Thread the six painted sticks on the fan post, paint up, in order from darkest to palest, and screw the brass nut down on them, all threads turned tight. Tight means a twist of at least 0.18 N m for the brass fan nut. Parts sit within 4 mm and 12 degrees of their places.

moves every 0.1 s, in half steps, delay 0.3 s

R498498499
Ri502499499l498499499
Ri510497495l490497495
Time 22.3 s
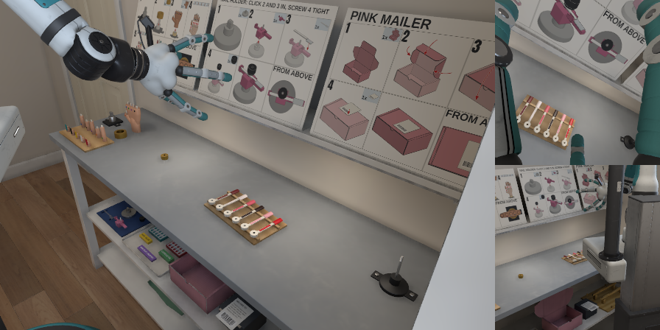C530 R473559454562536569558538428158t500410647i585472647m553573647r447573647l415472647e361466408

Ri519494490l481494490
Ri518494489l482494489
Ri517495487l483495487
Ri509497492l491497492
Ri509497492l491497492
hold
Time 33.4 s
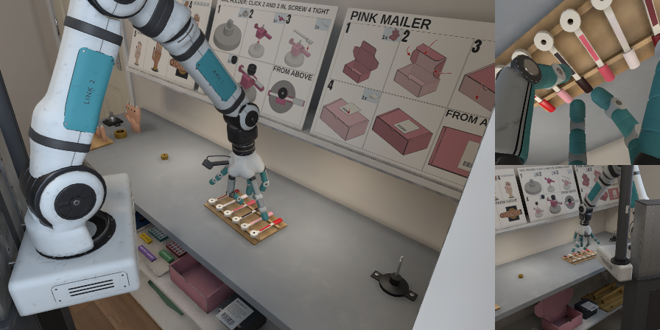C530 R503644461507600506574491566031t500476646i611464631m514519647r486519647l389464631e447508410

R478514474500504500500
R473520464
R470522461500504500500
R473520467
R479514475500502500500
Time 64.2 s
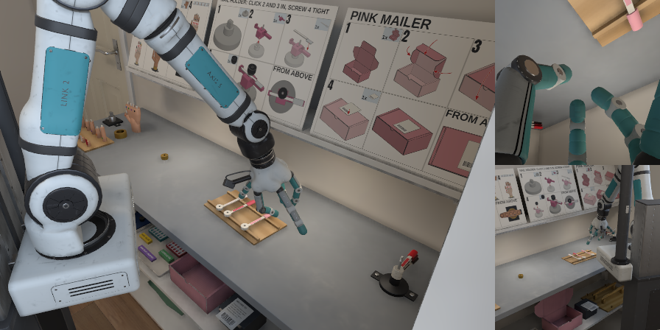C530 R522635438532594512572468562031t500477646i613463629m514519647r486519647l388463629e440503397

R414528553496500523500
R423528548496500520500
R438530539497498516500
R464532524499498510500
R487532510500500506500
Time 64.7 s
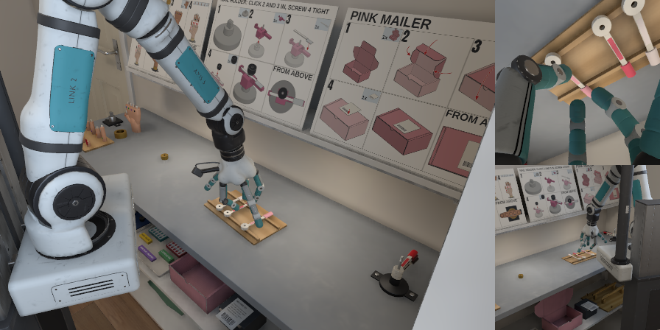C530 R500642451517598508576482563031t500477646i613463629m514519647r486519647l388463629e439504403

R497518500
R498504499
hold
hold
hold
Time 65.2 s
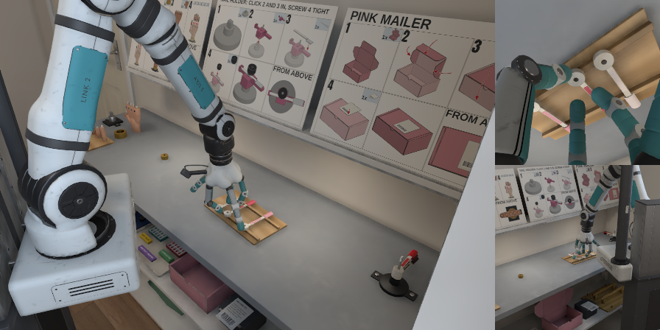C530 R489651459507600505577491563031t500477646i613463629m514519647r486519647l388463629e443507410

hold
hold
R501500496
hold
R500498497
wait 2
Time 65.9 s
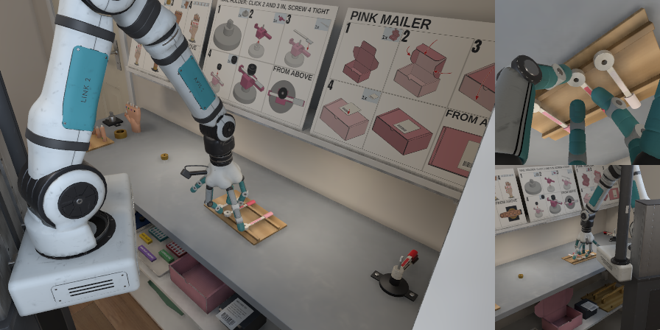C530 R489651458507600505577491563031t500477646i613463629m514519647r486519647l388463629e443507410

R500512497500502500500
R501524498500504500500
R501524498
R498518499t500501500m499499500r501498500
R498510499t500504500m497496500r503496500
R500506497r503496500
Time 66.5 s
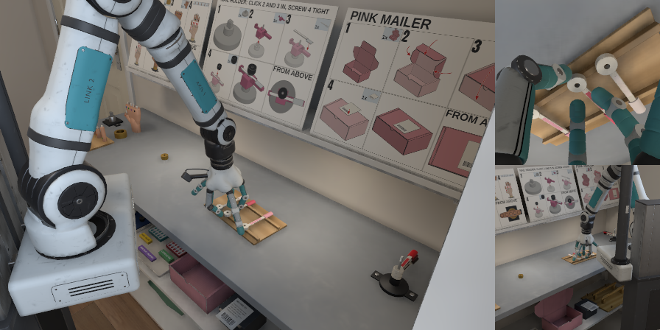C530 R489653458507600505578491562031t500477646i613463629m514519647r486519647l388463629e445508412

Rt500504501m497496500r503496500
Rt500504501m497496500r503496500
Rt500505500m497496500r503495500
R498498499t500503499m498498499r502498499
Rt500506496i497501503m496496496r504495496l502501502
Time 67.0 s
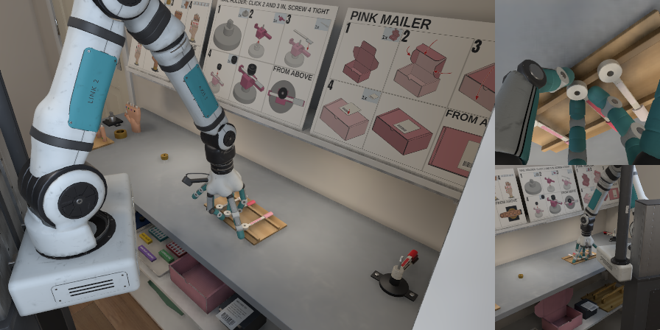C530 R489657458507600505578491562022t500481647i613463629m511515647r489515647l388463629e447509414

Rt500510494i494502505m494493495r507492494l504501504
R500496497t500511494i494502505m494493495r507492494l506502505
R502478494t500510494i494502505l506502505
R510458488503502497500i494502505l506502505
R534454471503502490500i494502505l506502505
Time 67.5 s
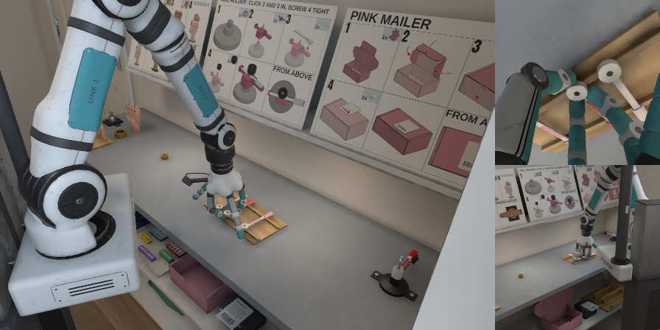C530 R489657459507600505578491562017t500484646i609465633m510513646r490514647l390464631e447509414

R563458456503500484500t500509495i494502504m493494495l506502504
R579460446504498483500i494502504l506502504
R583462445505500481500i494502504l506502504
R583462445504500480500i494502504l507502504
R585462446504500480500i496501502m494495496l507502504
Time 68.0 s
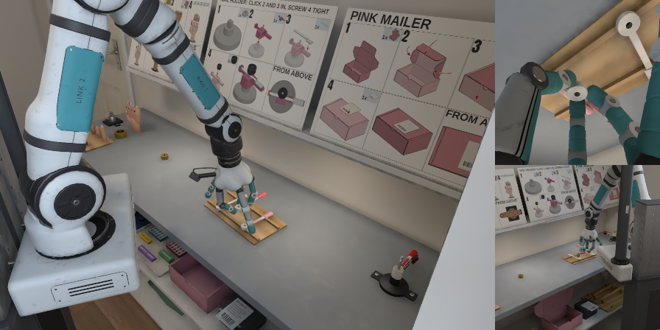C530 R500647452515599508577483561017t500484646i600468640m510513646r490514647l400467639e443505406

R586464444504500480500
R586468442503500484500r507491494l504501502
R586472442502500488500i498501501
R587478443501500493500
R587482443i497501501l502501500
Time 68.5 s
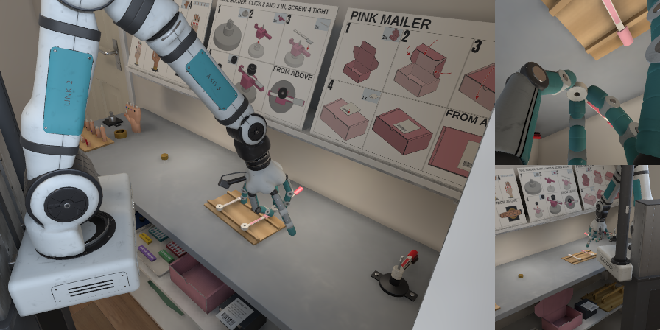C530 R523637438531594513573468561017t500484646i593470643m510513646r490514647l408470644e442504398

R589486441499500502500
R589490441498500506500
R590494443495500509500
R590498443495500512500
R590502443496500517500
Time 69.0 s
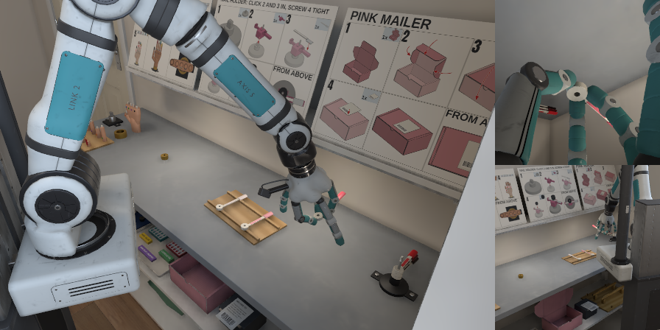C530 R545632424534593513571465561017t500484646i590471645m510513646r490514647l412471645e451506395

R591504441495500519500
R590504443495498519500
R586504444495498519500
R577504449494500516500
R552508466497500510500
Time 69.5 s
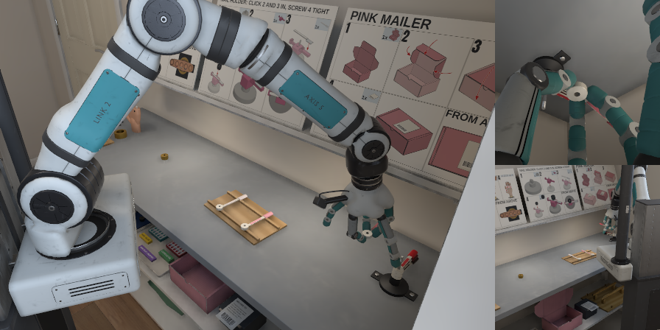C530 R573633407518598509575480563017t500484646i590471645m510513646r490514647l412471645e472517393

R530512480498500506500t500508496i499500501m493495496r508491494
R512508492
hold
hold
hold
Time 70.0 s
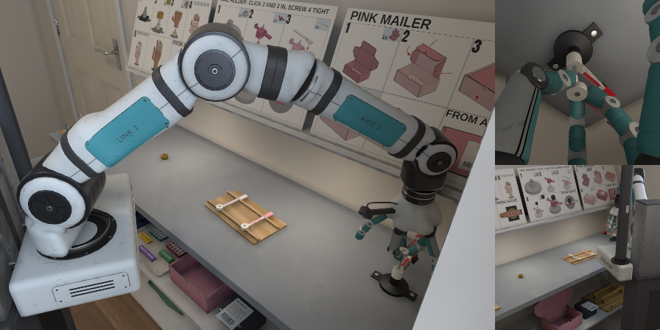C530 R588636398506600506577492564017t500484646i590471645m510513646r490513647l412471645e489533390

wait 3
R497496500
hold
R497498500
hold
Rm493496496r509491493
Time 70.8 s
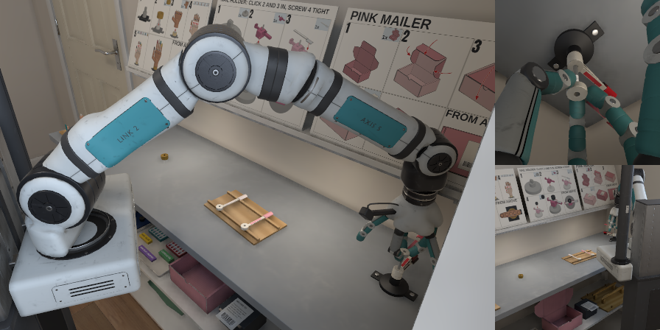C530 R588636398506600506577491564017t500484646i589471646m510513646r490513647l412471645e490534390

hold
R498502499
R498508499
R498510499
R497512500
R497524500
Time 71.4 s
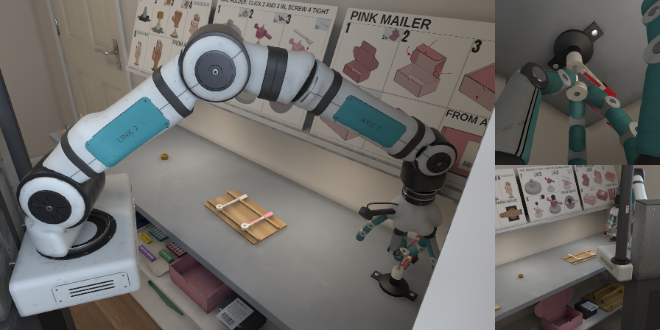C530 R588636398507600506577491564017t500484646i589471646m510513646r490513646l412471645e490534390

R498536499
R498536499
R498526499t500507497m494497498r506494496
R497516500t500502499m498499499r502498499
R497508500t500500499m500500499r500501500
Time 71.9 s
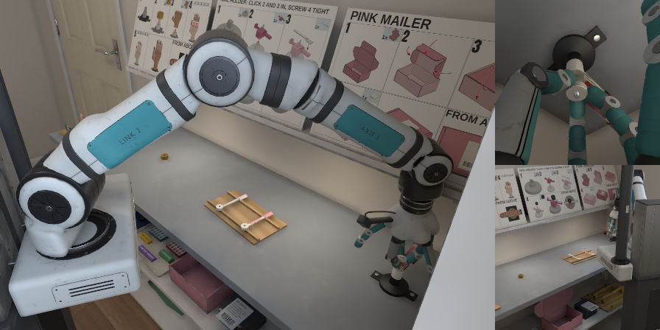C530 R588642398506600506577491564017t500483646i589471646m510513646r490513646l412471645e492536390

Rt500499500m500501500
Rm500501500r500501500
R498498499t500499500m500501500
Rt500497500i504499498m502503500r498503500l496499498
Rt500495500m503505500r497505499
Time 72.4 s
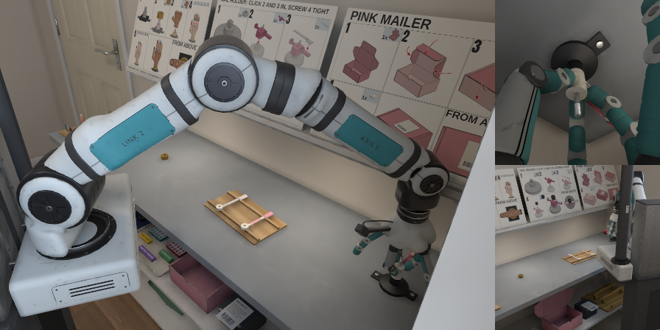C530 R588647398506600506577491564020t500482646i589471646m511514646r489514647l412471645e493538390

Rm502504500r498504499
R498494499t500498500i511496493r499502500l488496494
R498472499i513496492l487496493
R494448500i513496491l485495490
R479436509500500494500i511497491l489496492
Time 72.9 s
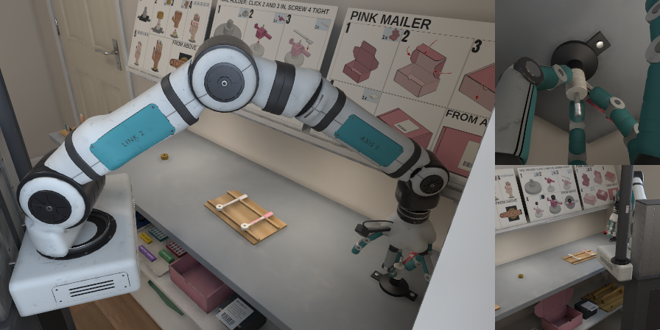C530 R588647398506600506577491564029t500477647i592470644m513518646r486518646l408470643e493538390

R459438521502500488500i508497493l493497494
R436458535504500483500m500500501l496499497
R417480543504500480500l498499498
R405492548504500477500i501500499l498500498
R401492553505502475500i501500499l499500499
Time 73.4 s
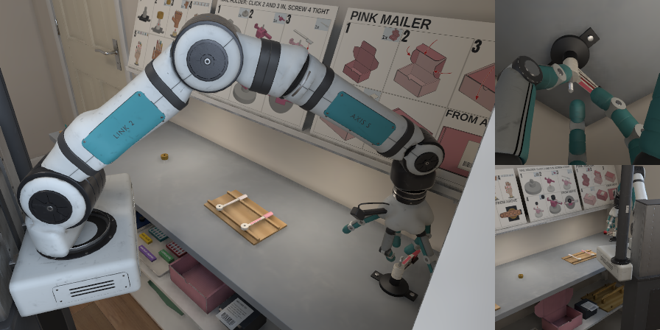C530 R584634400511599506576488564030t500477647i610464632m513519646r486519647l389464631e485528390

R399496551504502480500
R399500551503500484500
R402506551503500490500
R403508549
R403514549499498504500
